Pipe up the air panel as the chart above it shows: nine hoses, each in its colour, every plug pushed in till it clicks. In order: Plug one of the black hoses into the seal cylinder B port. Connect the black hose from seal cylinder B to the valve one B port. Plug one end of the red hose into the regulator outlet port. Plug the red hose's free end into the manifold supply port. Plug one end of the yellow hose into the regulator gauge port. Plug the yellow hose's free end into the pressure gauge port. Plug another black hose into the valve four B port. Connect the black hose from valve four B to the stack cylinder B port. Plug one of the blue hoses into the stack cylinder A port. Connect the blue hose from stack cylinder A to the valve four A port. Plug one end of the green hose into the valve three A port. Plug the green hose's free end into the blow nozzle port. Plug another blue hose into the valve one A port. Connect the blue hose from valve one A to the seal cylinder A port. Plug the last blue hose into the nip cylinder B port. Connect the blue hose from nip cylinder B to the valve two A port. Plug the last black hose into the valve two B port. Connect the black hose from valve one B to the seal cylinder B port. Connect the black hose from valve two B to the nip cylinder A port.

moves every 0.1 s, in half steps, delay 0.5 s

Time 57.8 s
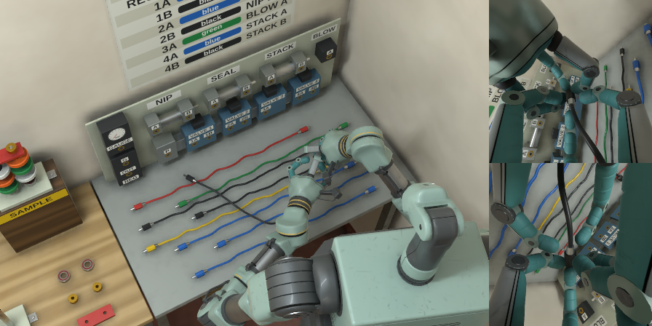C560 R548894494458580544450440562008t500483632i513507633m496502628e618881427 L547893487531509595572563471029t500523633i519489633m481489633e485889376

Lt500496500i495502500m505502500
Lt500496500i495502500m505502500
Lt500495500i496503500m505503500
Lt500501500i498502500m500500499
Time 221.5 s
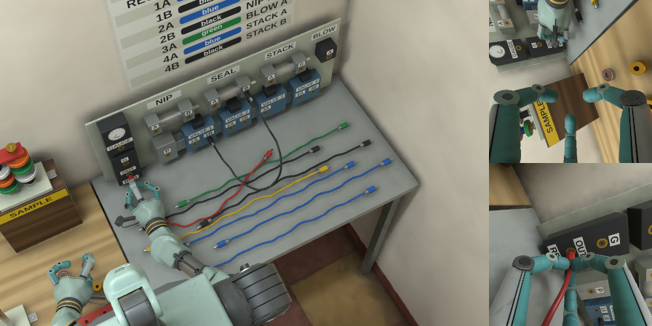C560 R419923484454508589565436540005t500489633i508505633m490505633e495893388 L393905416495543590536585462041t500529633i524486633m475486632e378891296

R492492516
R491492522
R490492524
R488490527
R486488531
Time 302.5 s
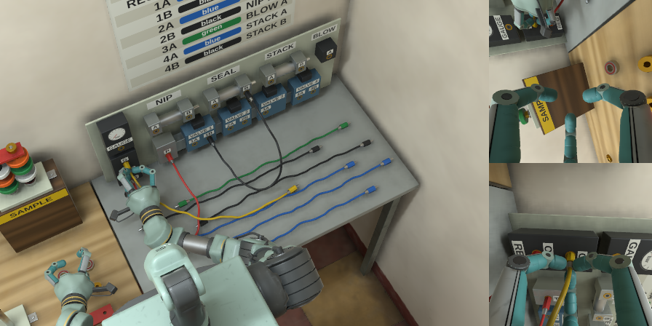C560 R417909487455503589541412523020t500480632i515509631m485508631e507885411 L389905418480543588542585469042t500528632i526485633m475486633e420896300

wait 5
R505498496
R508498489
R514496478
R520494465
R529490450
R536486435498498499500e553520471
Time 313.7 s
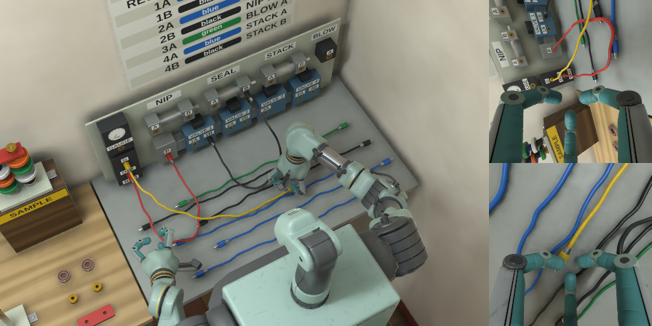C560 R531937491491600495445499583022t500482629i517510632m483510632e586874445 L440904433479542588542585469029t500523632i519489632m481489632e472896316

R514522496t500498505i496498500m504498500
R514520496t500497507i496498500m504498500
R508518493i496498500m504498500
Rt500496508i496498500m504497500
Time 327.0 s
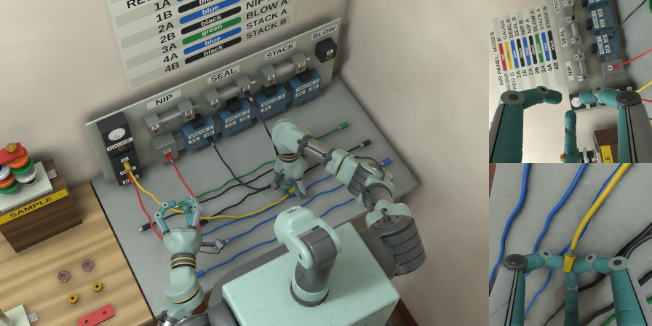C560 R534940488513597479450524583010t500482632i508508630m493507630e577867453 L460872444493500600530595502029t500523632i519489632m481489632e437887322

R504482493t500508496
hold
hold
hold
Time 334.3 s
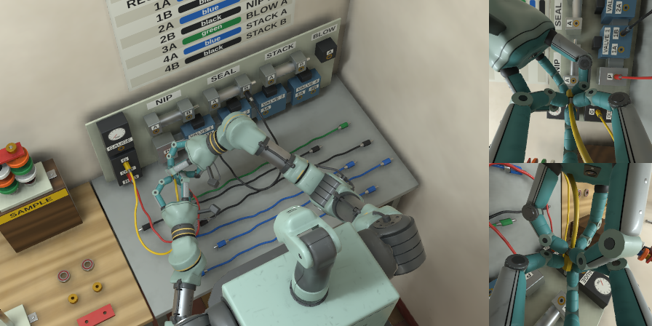C560 R450885474422561488438423515010t500482633i507508632m494507631e553871446 L452885469481494598551585515009t500513633i511494633m489493632e460896341

hold
hold
Lm521512480
Lt500483487
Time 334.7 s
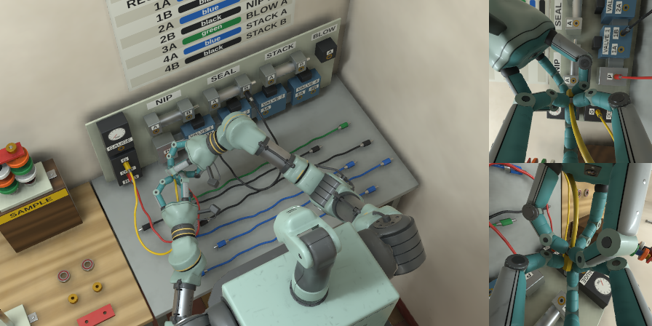C560 R450885474422561488438423515010t500482633i507508632m494507631e553871446 L452885469481494598551585515006t500512632i509495633m491495632e460896341

hold
hold
hold
hold
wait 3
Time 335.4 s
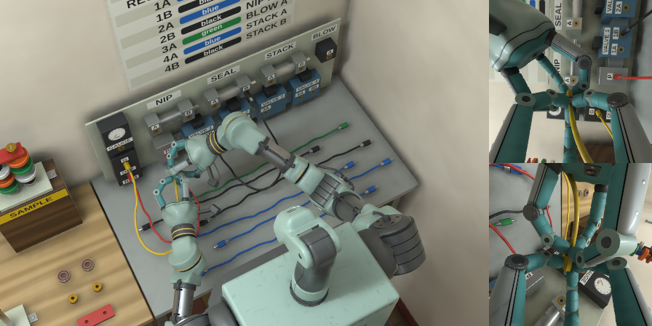C560 R450885474422561488438423515010t500482633i507508632m493507631e553870446 L452885469481494598551585515005t500511633i509495633m491495633e460896341

Rt500505497i497495497m502495498
Rt500501500i499499500m500499500
Rt500499500i501501500m499501500
Rt500498500i502501500m498501500
Rt500496499i504502499m497501499
Rt500494499i508504500m491504500
Rt500488500i515506501m482508501
Rt500493500m485506501
Rt500497500i510503501m490503501
hold
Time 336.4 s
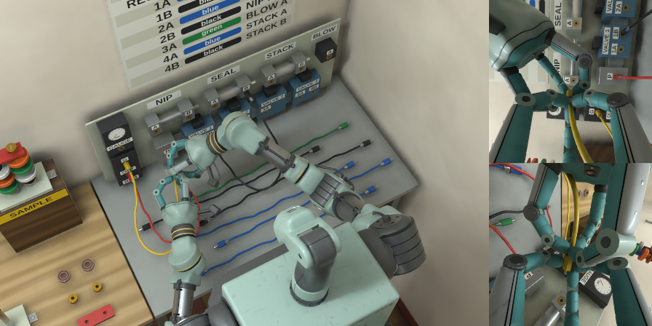C560 R450885474422561488438423515013t500480634i508509632m492508631e553870446 L452886469481494598551585515005t500511633i509495633m491495633e460896341

hold
R503496499
hold
hold
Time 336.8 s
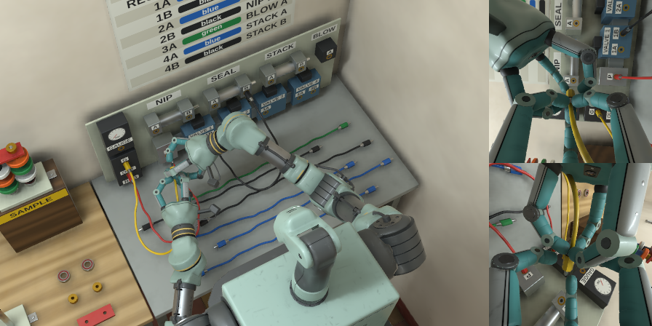C560 R450885474422561488438423515039t500470633i522514632m477515632e553871446 L452885469481494598551585515005t500511633i509495633m491495633e460896341

R504496497
hold
R505494498
R513488500
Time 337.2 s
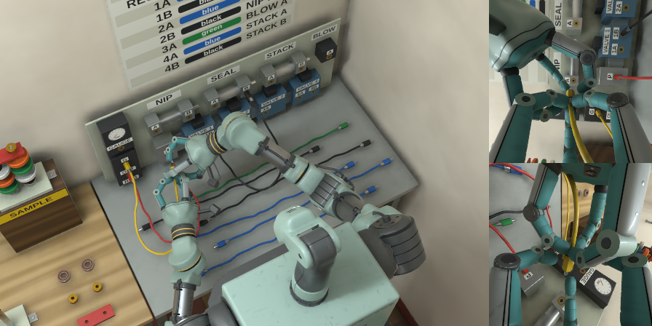C560 R450885474422561488438423515042t500471633i525515633m475514632e553871446 L452885469481494598551585515005t500511633i509495633m491495633e460896341

R526478502
R543466505
R557462503499502502500 L496496498
R571466504501510503500e560510502 L485498499500496500500
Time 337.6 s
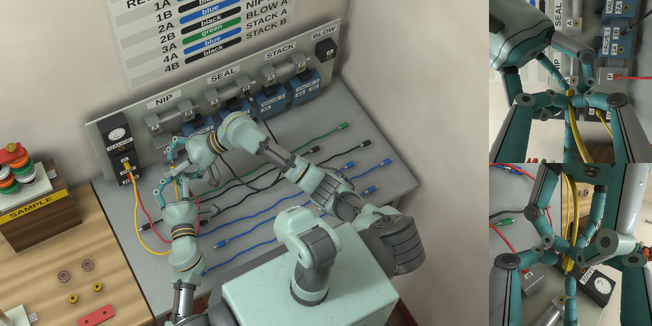C560 R450885474422561488438423515042t500471633i525515633m475514632e554870446 L452885469481494598551585515005t500511633i509495633m491495633e460896341

R578482498500518504500 L465500502497488501500
R583504497501530507500 L441502505496480500500
R586524491499538511500 L417504508495472502500e503498529
R585536489499544511500 L398506514493466501500e503496540
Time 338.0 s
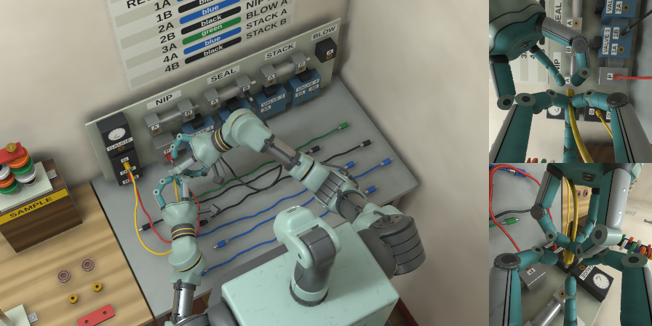C560 R453883475422561488438423515042t500471633i525515633m475514632e557870448 L452885469481494598551585515005t500511633i509495633m491495633e460896341

R585542489498546512500 L391506521493464501500e503494554
R585544489499546511500 L396506533493468501500
R585546489500548513500 L412504542495476502500
R584544488501548512500e549556374 L434502547497484501500
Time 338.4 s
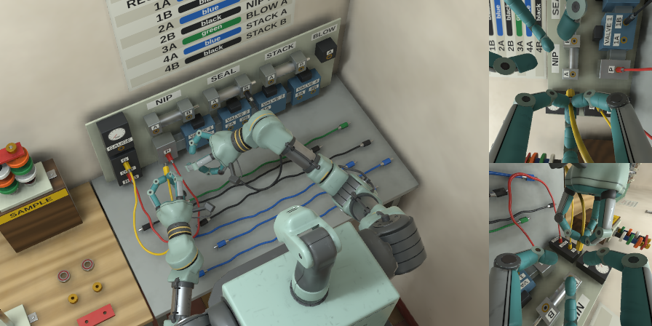C560 R466880475419559497442422521042t500471633i525515633m475514632e568873447 L446886470475495597550585517005t500511633i509494633m491495633e460896342

R584544488501548512500e537552366 L454498544
R584544488499548511500 L472496535
R584546488499548511500 L483496523
R582546487501548512500 L493498512498500499500
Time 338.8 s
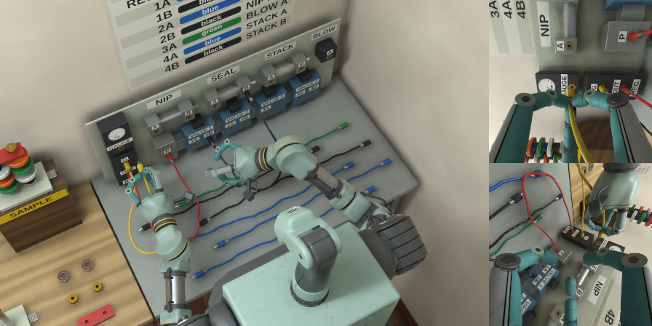C560 R478886475417554515452419534042t500471633i525515633m475514632e581884433 L431887473460498591546586522005t500511633i509494633m491495633e460895349

R581544489501548512500
R579542488501546512500
R571536490499542511500
R555530491501534507500
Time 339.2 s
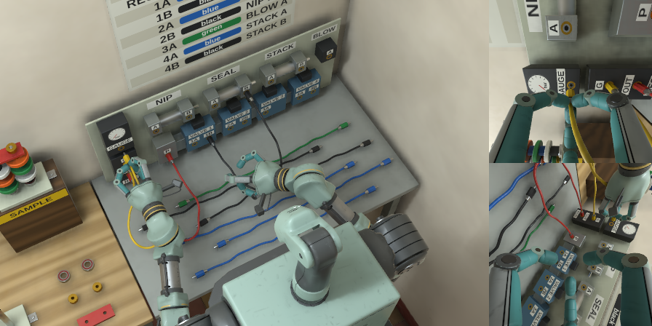C560 R493894474422549538470416546042t500471633i525515633m475514632e589892412 L421888481453499588544587524005t500511633i509494633m491495633e460893358

R537520495500524504500
R520510497
hold
hold
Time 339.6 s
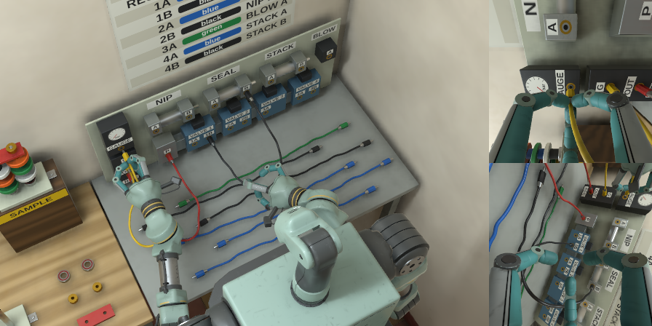C560 R507901473431544558489415551042t500471633i525515633m475514632e591896390 L420888482453500588544587524005t500511633i509494633m491495633e460892360

hold
hold
hold
L499496497
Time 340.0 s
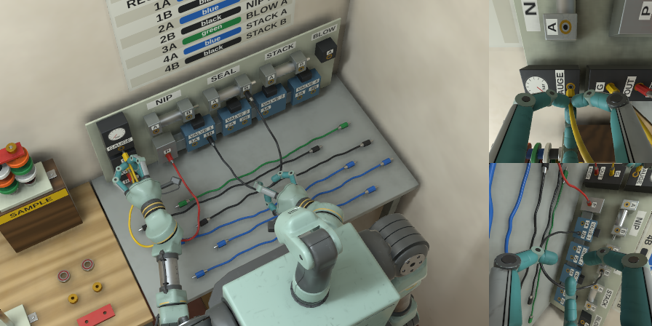C560 R513905472438542566498415552042t500471633i525515633m475514632e589896378 L420888482453500588544587523005t500511633i509494633m491495633e460892360

R499496497 L497498496
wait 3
R499498497 L502496496
hold
hold
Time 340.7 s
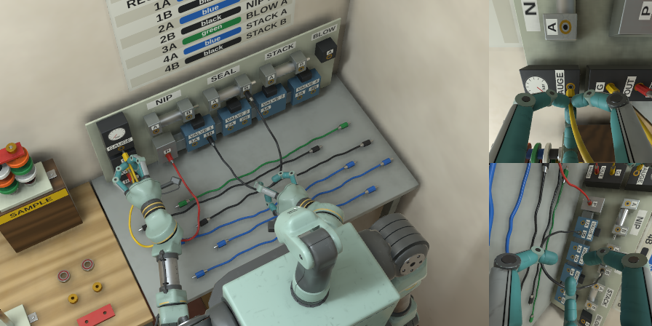C560 R513905472438542566498415553042t500471633i525515633m475514632e589896377 L420888482453500588544587523005t500511633i509494633m491495633e459892360

L499496502
L497496505
L494496511
L494496511
L494496511498500499500
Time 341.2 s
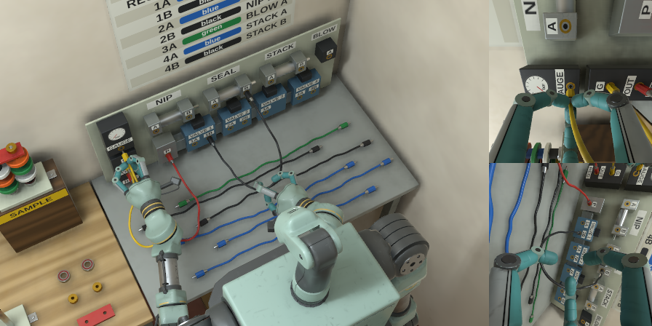C560 R513905472438542566498415552042t500471633i525515633m475514632e589897377 L420888482453500588544587523005t500511633i509494633m491495633e459892360

L495498509
L496498507
L497498505
L498496504
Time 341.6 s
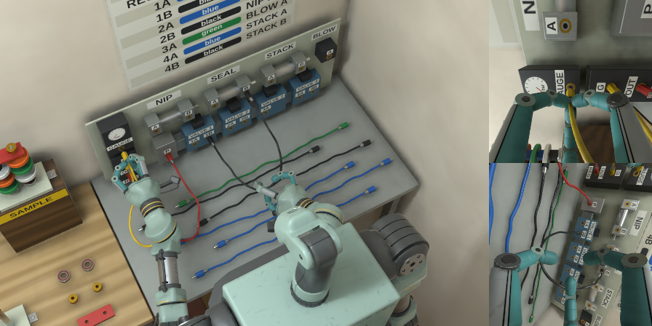C560 R513905472438542566498415552042t500471633i525515633m475514632e589897377 L420888483453500588544587523005t500511633i509494633m491495633e459892361

hold
hold
hold
hold
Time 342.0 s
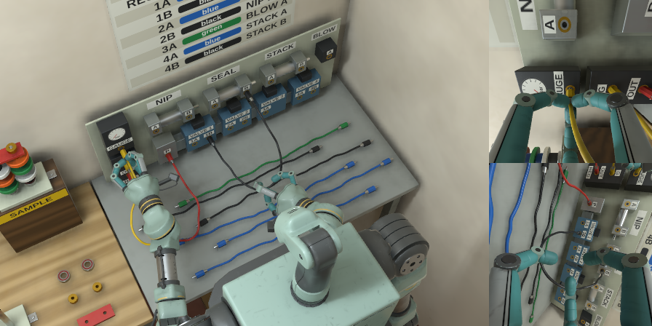C560 R513905472438542566498415553042t500471633i525515633m475514632e589897377 L419888485453501588544587523005t500511633i509494633m491495633e459891363

L496496503
L494496508
L491494513
L488492518
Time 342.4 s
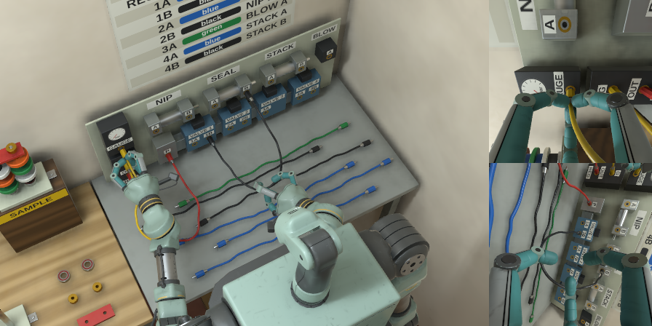C560 R513905472438542566498415552042t500471633i525515633m475514632e589897377 L419888485453501588544587523005t500511633i509494633m491495633e459891364

L486492522
L484490526
L483490527
L483492527e486486526
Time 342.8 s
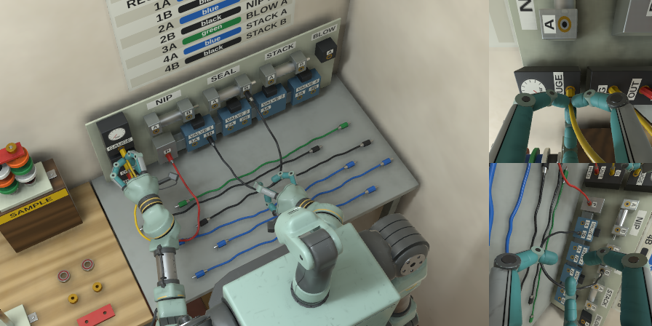C560 R513905472438542566498415552042t500471633i525515633m475514632e589897377 L418888485453501588545587523005t500511633i509494633m491495633e458890364

hold
L484490521
L484490521
R498500504
